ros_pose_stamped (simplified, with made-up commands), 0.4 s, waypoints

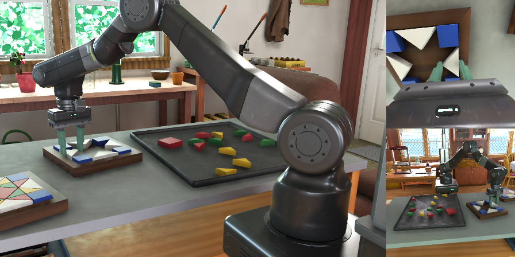R 682 313 906, 0 0 -100, -21 98 0, 40. Base. Camera -445 547 1278, 84 -47 -26, -48 -87 2
pose: {position: {x: 0.6823, y: 0.3128, z: 0.9060}, orientation: {x: 0.106, y: -0.994, z: 0.000, w: 0.000}}
gripper: {position: 0.0400}
base: {forward: 0.0000, left: 0.0000, turn_left: 0.000}

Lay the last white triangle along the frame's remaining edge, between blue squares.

pose: {position: {x: 0.6821, y: 0.3129, z: 0.9059}, orientation: {x: 0.106, y: -0.994, z: 0.002, w: 0.002}}
gripper: {position: 0.0550}
base: {forward: -0.0006, left: 0.0001, turn_left: 0.000}
